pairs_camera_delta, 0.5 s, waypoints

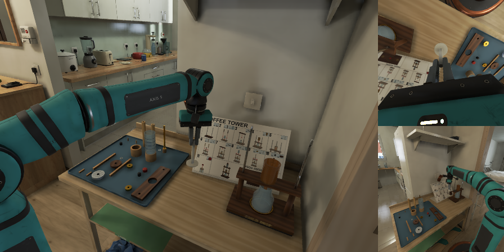R 18 58 760, -5 90 44, -98 3 -17, 11. Base. Camera 676, 4 -90 -44

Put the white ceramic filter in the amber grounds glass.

position x=+191 y=-32 z=-83 rotation rx=-0.6 ry=+0.5 rz=+0.0 grip=-11 | base forward=+0 left=+0 turn_left=+0.0
